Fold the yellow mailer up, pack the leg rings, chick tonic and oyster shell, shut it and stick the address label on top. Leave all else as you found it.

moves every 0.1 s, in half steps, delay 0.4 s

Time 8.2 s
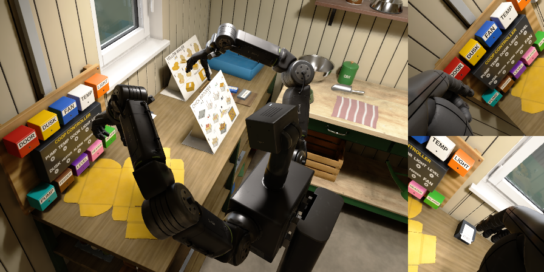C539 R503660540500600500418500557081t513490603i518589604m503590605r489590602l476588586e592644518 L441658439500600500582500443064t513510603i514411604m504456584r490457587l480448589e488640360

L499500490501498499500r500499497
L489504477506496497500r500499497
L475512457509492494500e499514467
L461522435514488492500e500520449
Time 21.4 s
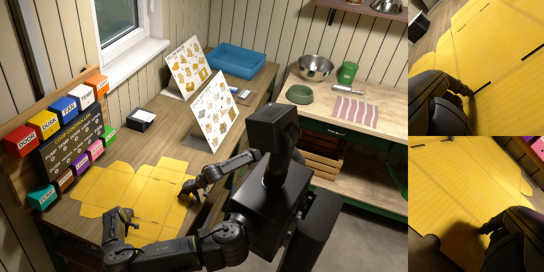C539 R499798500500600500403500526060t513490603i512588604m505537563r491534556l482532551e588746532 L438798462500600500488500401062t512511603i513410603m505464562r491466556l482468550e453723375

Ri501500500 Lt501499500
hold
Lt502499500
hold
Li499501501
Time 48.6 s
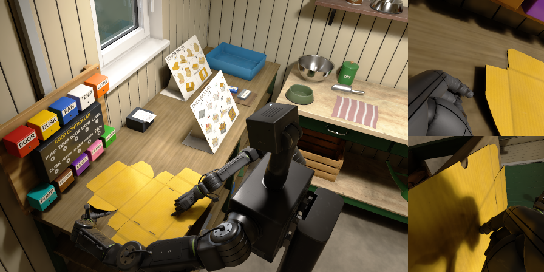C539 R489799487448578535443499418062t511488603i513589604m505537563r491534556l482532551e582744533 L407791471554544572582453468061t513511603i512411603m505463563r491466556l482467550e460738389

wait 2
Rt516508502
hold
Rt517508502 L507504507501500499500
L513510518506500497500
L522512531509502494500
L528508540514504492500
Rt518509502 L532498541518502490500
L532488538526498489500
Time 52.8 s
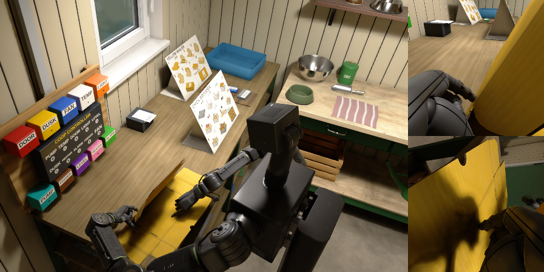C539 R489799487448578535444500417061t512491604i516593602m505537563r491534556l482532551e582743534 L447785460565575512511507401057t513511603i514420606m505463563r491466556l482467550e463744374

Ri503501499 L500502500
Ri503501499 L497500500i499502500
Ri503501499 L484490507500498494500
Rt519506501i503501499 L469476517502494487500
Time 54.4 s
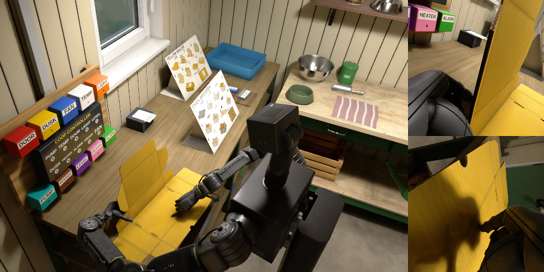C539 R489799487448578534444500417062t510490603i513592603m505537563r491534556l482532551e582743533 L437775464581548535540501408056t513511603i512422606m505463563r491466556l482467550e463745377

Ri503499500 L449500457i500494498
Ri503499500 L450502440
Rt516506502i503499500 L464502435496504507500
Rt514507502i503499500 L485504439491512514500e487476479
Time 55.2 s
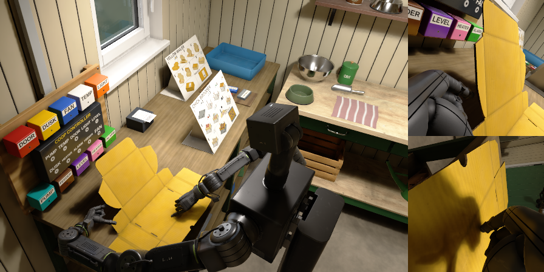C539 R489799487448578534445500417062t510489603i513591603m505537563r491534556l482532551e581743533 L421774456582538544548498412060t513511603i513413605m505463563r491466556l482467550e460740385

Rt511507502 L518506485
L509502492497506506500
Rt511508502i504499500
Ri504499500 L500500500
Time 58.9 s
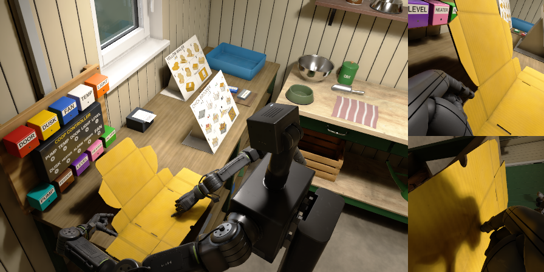C539 R490799487449579535444500417061t509490603i513592603m505537563r491534556l482532551e582744533 L426776447578558524533495406060t513511603i513414605m505463563r491466556l482467550e459736374

R521490479473538501500t500502497i500496494 L551494489494522540500
R520496478473538501500t500504499i500496500m500500499l500501499 L550496490494522540500
R520498478472538500500t500513498i501486498m500500497r500500498l501500498 L547498493494524540500
R520498478472538500500t500501500i500498499m500499500r500500499l500500499 L545500498495524541500
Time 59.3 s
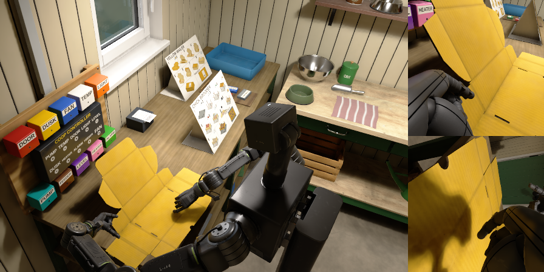C539 R490794486452581534438496422036t513508594i513575599m505537563r491534556l482532551e583744533 L431776445569571515525496403060t513511603i513414605m505463563r491466556l482467550e459735366

R520498480473540498500t500496500i500503497m500500501 L545502506497526540500
R520496480475540500500r500500501l500500501 L547506516498526538500
R521496479475540500500 L544508527503528537500
R521496479473538501500e520532466 L541514538504528535500e493502518
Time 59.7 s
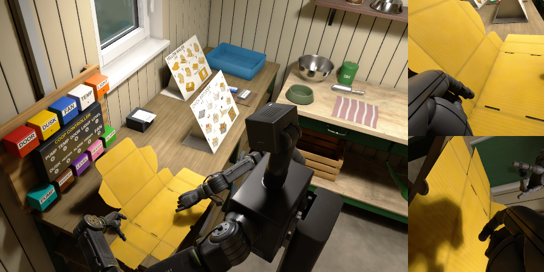C539 R493793482459586531423485438027t513513591i513567594m505537562r491534555l482533550e588750529 L439776443551586504512497401060t513511603i513414605m505463563r491466556l482467550e460732358

R521498479473538501500 L539518551508530534500
R520498480473538501500 L539520560510530533500
R520498480472538500500 L538522567510532533500
R521496479472538500500 L538524570510532533500
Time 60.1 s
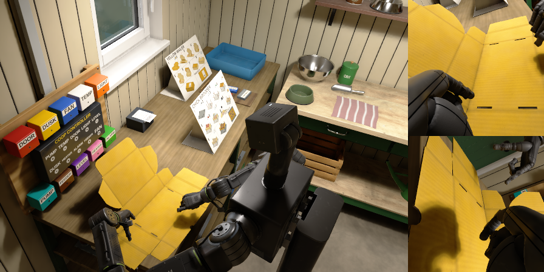C539 R497793479466591525411478461031t513509591i513570592m505537563r491534555l482533550e592757523 L445777445530595497498497400060t513511603i513414605m505463563r491466556l482467550e460731356

R521496479473538498500 L536526571512532533500
R521498479475538500500 L535528570512532533500
R519508482477534500500 L532532564511530528500
R516518485483528500500 L528540554508526526500
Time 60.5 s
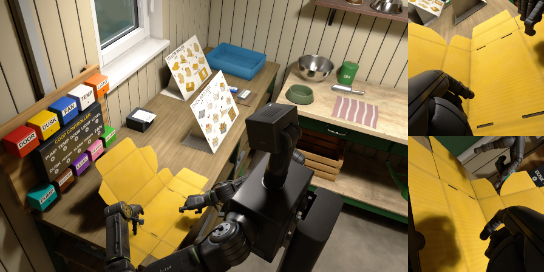C539 R500792475471594517405473486032t513509591i513570592m505537563r491534556l482533550e595762517 L451781455510599498480500402060t513511603i513414605m505463563r491466556l482467550e459733362

R510528490489516500500 L520554537507516518500
R506530494 L513566518504510510500
R503524497 L507562507
R501512499 L503552500
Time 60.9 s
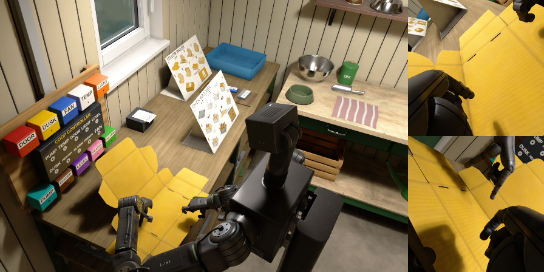C539 R503792472474596508404473511032t513509591i513570592m505537563r491534556l482533550e599767509 L456786467492600504462501407060t513511603i513414605m505463563r491466556l482467550e459737371

L501536499
L501522499
L501518499
Li501497499
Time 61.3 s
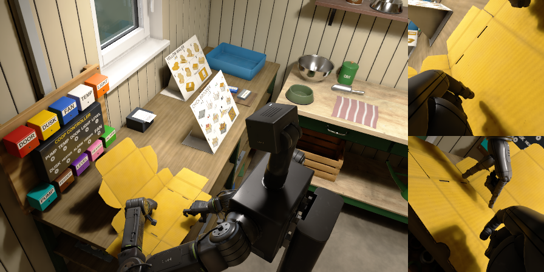C539 R504797470475597505405474520032t513509591i513570592m505537563r491534556l482533550e601769505 L458795472485599508455500411060t513511603i513414605m505463563r491466556l482467550e461742376

Lt502498501
Li501496499
Li502496499
Lt503497501i502495498
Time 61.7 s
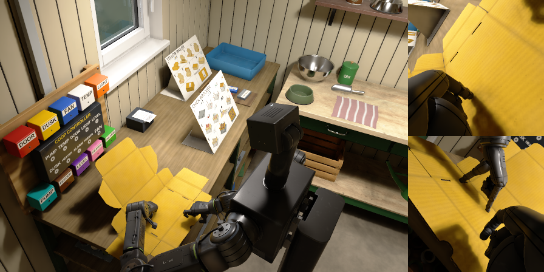C539 R505797470475597505405474519032t513509591i513570592m505537563r491534556l482533550e601769505 L458798472485598509455501411061t511512603i512413604m505463563r491466556l482467550e462743377

hold
R499500501
R497500503 Li502496499
R496500504 Lt503496502
Lt504495502i503496499
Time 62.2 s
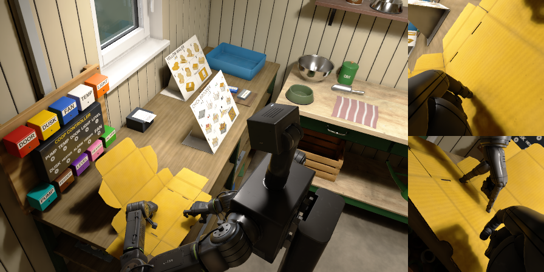C539 R505797470475597505405474519032t513509591i513570592m505537563r491534556l482533550e601769505 L458799472484598509455501411062t511512603i512412604m505463563r491466556l482467550e462744377

Li503496499
hold
R500500500
hold
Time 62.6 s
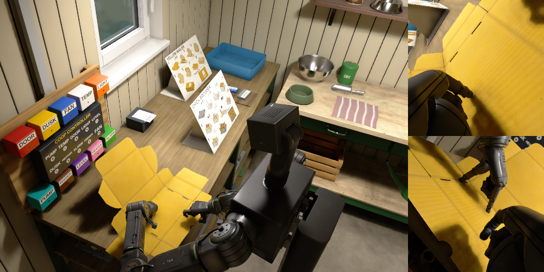C539 R504797470475597505405474519032t513509591i513570592m505537563r491534556l482533550e601769505 L458799472484598508455500411062t512512603i512411604m505463563r491466556l482467550e462744377

Lt504495502
R499504501 Li503499500
R497510503
R497516503e497498503 Lt504494502
R493516504
R489510508 Li502500500
R484506510
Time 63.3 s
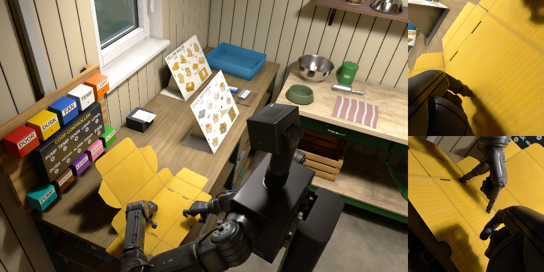C539 R504798470475597505405474519032t513509591i513570592m505537563r491534556l482533550e601769505 L458799472484598508455500411063t512511603i513410603m505463563r491466556l482467550e462743377

R483500511
R483496511 Lt504493502
R487490510 Li502501501
R489484508t498502499 Li502502501
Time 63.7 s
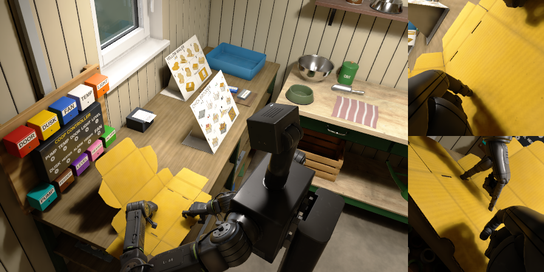C539 R503800471475597505405474519032t513509591i513570592m505537563r491534556l482533550e600769506 L458798472484598508455500411063t513512603i513409603m505463563r491466556l482467550e462743377

R487478507
R486472508t498504499
R483466508t498505498 Lt505492503i504503502
R477460511 Lt505491503
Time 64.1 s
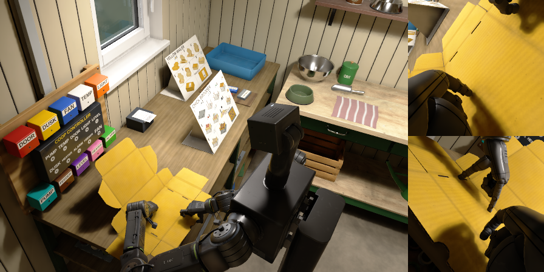C539 R501799472475597505405474519034t514507592i513570592m505537563r491534556l482533550e598769506 L458799472484598508455500411063t512512603i512409603m505463563r491466556l482467550e462743377

R476458513t499506498 Lt506491503
R470458515t499506497 Li505504502
R469460517t500507497 Lt507491503
R480474508 Lt508491503i506505502
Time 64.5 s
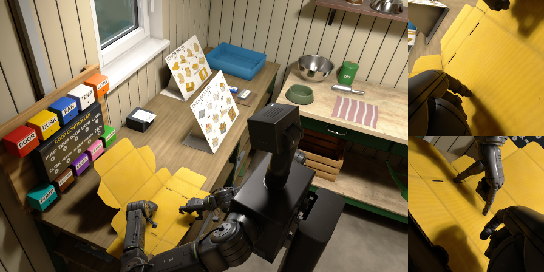C539 R500795474475597505405474519035t513506592i513570592m505537563r491534556l482533550e596768507 L458799472484598508455500411063t511512603i511409603m505463563r491466556l482467550e462743377

R507494493
R527514479e524502493 Lt509490503i506506502
R540524472e537504489 L506516494499500499500i506506503
R541534473e538502488 L506516494i505507503
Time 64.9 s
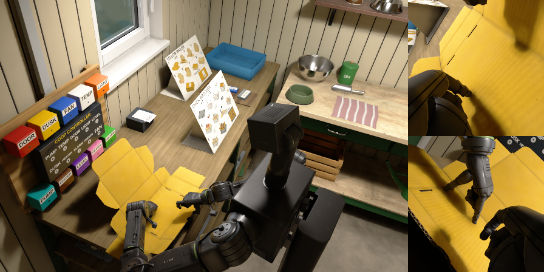C539 R496789476475597505405474519033t512508591i513570592m505537563r491534556l482533550e592768509 L458799472484598508455500411063t511511603i511409603m505463563r491466556l482467550e462743377

R537546478t501497500e537504486 Lt508490503
R527548485t501496501
R520542489t501496501 Lt509490503i505508503
R513528493
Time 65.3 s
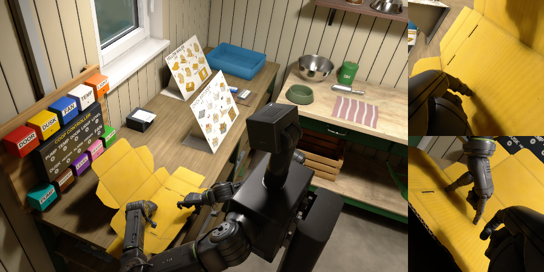C539 R499789474475597505405474519027t512514590i513570592m505537563r491534556l482533550e594768508 L457799472484598508455500411063t512511603i513409603m505463563r491466556l482467550e462743377

Li505509503
Rt500499500 Lt509489503
Lt510489503i505510503
Li504511503
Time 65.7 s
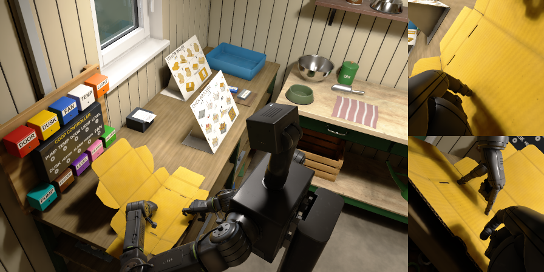C539 R504797471474597505405474519030t513511591i513570592m505537563r491534556l482533550e600769506 L457799472484598508455500411063t511511603i513409603m505463563r491466556l482467550e462744377

Lt510488503i504512503
Li504513504
Li504515504
hold
R500500497 Lt510487504
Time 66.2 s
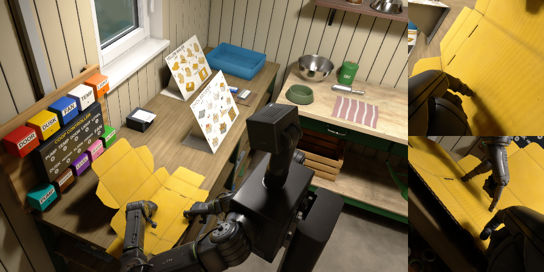C539 R505799470475597505405474519032t513509591i513570592m505537563r491534556l482533550e601769506 L457798472484598509455500411063t512512603i513409603m505463563r491466556l482467550e462744377

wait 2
R501498499
Lt510487504
hold
Lt510487504
hold
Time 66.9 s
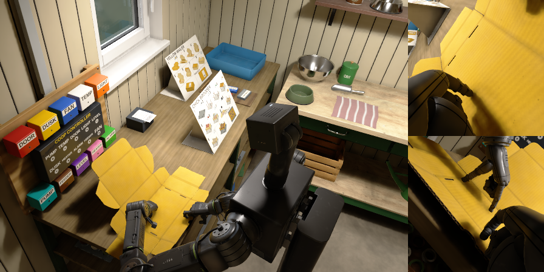C539 R505799470475597505405474519032t513509591i513570592m505537563r491534556l482533550e601769505 L458798473484598509455501411062t512511603i513410603m505463563r491466556l482467550e462744377

hold
Li503515504
hold
Li503514504
hold
Lt510487503
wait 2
Lt510486503
R499500501
R493502510500498500500
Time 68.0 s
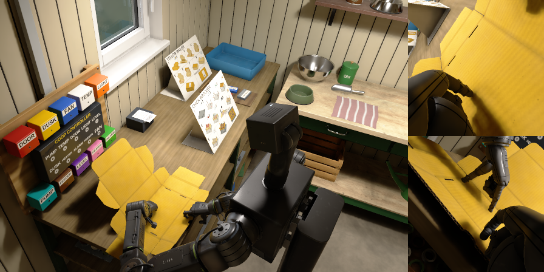C539 R505798470475597505405474519032t513509591i513570592m505537563r491534556l482533550e601769505 L458798472484598509455501411061t513511603i513411604m505463563r491466556l482467550e462744377

R484504518500494500500
R474504525500494500500
R469500528500494500500
R467492524
R470478521
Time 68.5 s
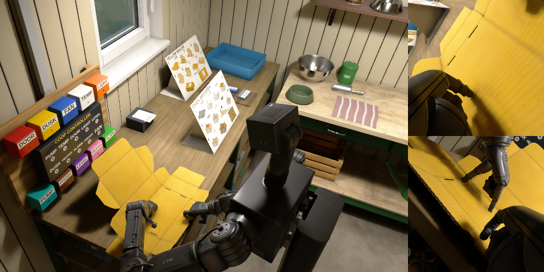C539 R504799470475597505405474519032t513509591i513570592m505537563r491534556l482533550e601769506 L458798472484598509455500411061t513511603i513411604m505463563r491466556l482467550e462744377

R473462515
R472448517
R463444520
R453446527e447486524
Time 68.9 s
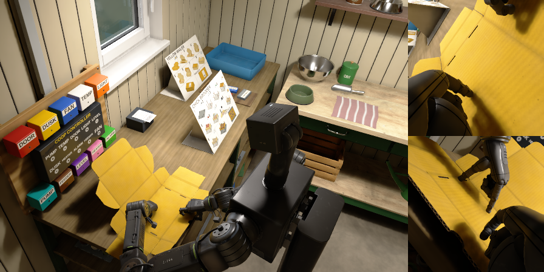C539 R500799475475597504405474516032t513509591i513570592m505537563r491534556l482533550e597767509 L458798472484598509455500411061t513511603i513411604m505463563r491466556l482467550e462744377

R440456534t499501500
R433468538t498502499
R429486539 Lt510485503
R430500538t497503499
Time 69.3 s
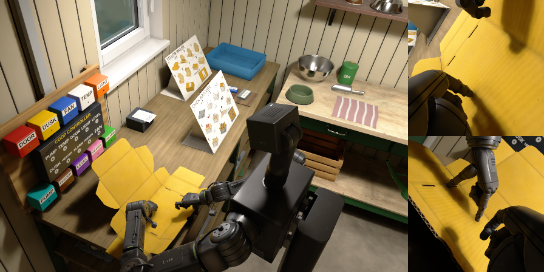C539 R495792477475597504405474516033t514508591i513570592m505537563r491534556l482533550e592766511 L458798472484598509455500411061t513511603i513411604m505463563r491466556l482467550e462744377

R440514534 Li502514503
R452518528 Lt510486503
R470514518t498503499 Lt510487503
R490506507 Lt510488503
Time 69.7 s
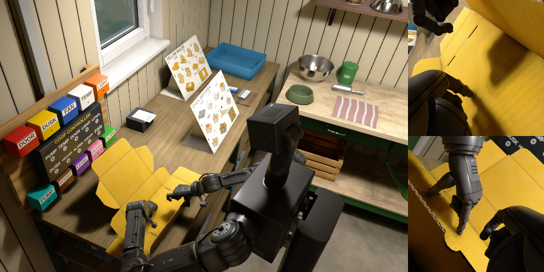C539 R485786483475597504405474516033t514508591i513570592m505537563r491534556l482533550e583764515 L458798472484598509455500411061t513511603i513411604m505463563r491466556l482467550e462743377

R523490489 Lt510489503
R551482472 Lt510490503
R572486460e548504500
R580498455t499500500
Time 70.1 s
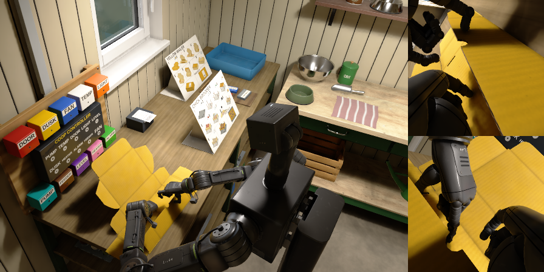C539 R476788488475597504405475516032t513509591i513570592m505537563r491534556l482533550e577763515 L458798472484598509455500411061t513511603i513411603m505463563r491466556l482467550e462743377

R574498458t500499500 Li503513503
R561496465
R538494479t501499500
R520496489t501499500
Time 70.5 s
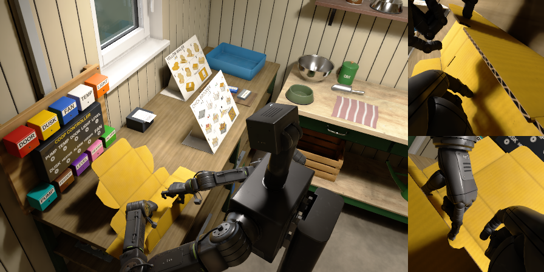C539 R482786485474597504405474516030t512511590i513570592m505537563r491534556l482533550e581764514 L458798473484598509455501411061t513511603i512411604m505463563r491466556l482467550e462744377

hold
hold
R499500499 Li504513504
hold
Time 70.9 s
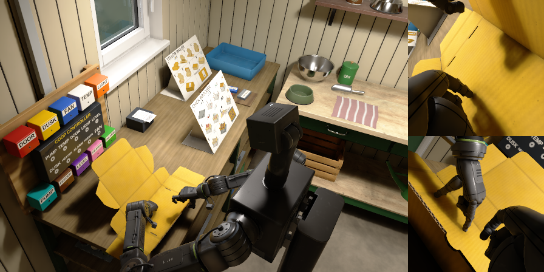C539 R493785479474597504405474516031t512510591i513570592m505537563r491534556l482533550e589765513 L458798473484598509455501411061t513511603i512411603m505463563r491466556l482467550e462743377

hold
hold
hold
hold
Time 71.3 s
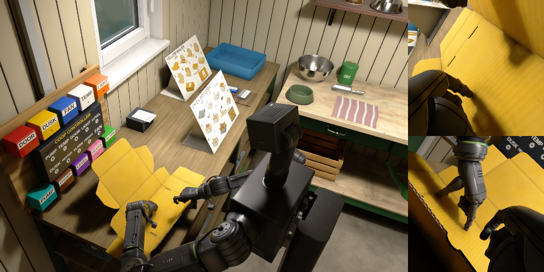C539 R494785478474597504405474516031t512510591i513570592m505537563r491534556l482533550e589765513 L458798473484598509455501411061t513511603i513411604m505463563r491466556l482467550e462743377

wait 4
Lt509491502
hold
Li503513503
Rt500499501i499501502
R506498506497504503500t500493507i499507508
R511494514493508507500t501490512i500511513
R520490526484514515500t499485512i500515510 Lt508490503
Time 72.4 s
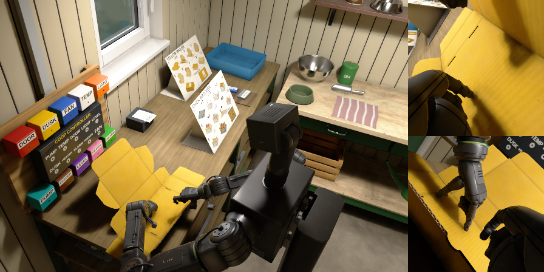C539 R494785478474597504405474516031t512510591i513570592m505537563r491534556l482533550e589765513 L458798473484598509455501411061t513511603i513412604m505463563r491466556l482467550e462743377

R528488537479520521500t500486506i501511504 Lt508489503
R534486543474524525500 L503518492497502500500
R536484546473526527500 L503518492497506500500
R536484546473526527500e583476499 L501518490499510499500
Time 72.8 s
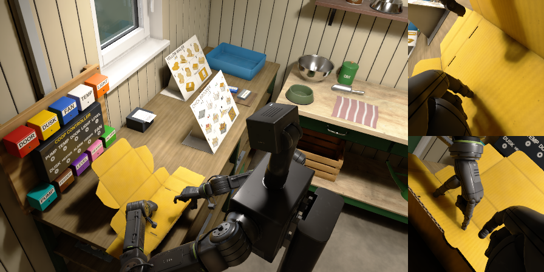C539 R494784479472596502406472519045t513502600i512581603m505537563r491534556l482533550e591765513 L458798473484598509455501411062t513512603i513412604m505463563r491466556l482467550e462743377

R535484547474526528500 L500518489499514499500t508489503
R535484547474526528500t500499500 L500518489499516499500
R536486546473526527500 L499518490499514499500
R535486544473528527500 L499520490499510499500t504491502i504511503
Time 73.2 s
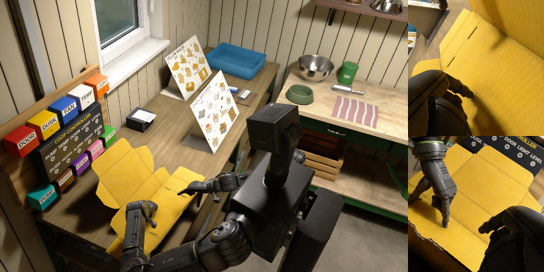C539 R500782486459591493414464536060t513490604i513589604m505537563r491534556l482533550e603762514 L458798472484598509453501412061t514511603i512412604m505463563r491466556l482467550e462743377

R534486543473528527500 L500520492
R532486544473528527500 Lt502491502
R532486544473528527500e558496445 Lt501492502i505510503
R534486546473528527500
